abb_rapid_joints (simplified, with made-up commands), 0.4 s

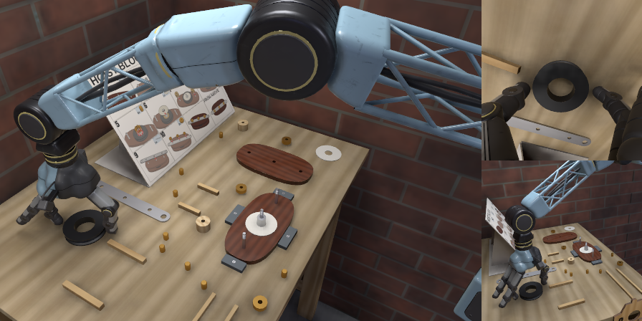R joints -35 72 -7 49 8 59 -9, 831 481 27, 1 1 -100, 80 60 1, 103, tips 0 -64 176, 30 123 158, 0 63 178, -30 123 158. Torso joints 621. Camera 160 645 688, 56 -54 -63, -68 -73 2
MoveAbsJ [-34.8,71.6,-7.2,48.9,8.0,59.4,-8.7], v10, fine, tool0;
g_MoveTo 103.4;
Set_thumb [0.0,-64.1,176.2];
Set_index [30.3,123.4,158.2];
Set_middle [0.0,62.6,178.5];
Set_ring [-30.3,123.4,158.2];
Set_torso [621.2];

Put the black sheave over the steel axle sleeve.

MoveAbsJ [-34.8,71.7,-7.1,49.0,8.0,59.1,-8.7], v10, fine, tool0;
g_MoveTo 104.1;
Set_thumb [0.0,-64.5,176.1];
Set_index [30.3,125.2,157.2];
Set_middle [0.0,62.9,178.5];
Set_ring [-30.3,125.2,157.2];
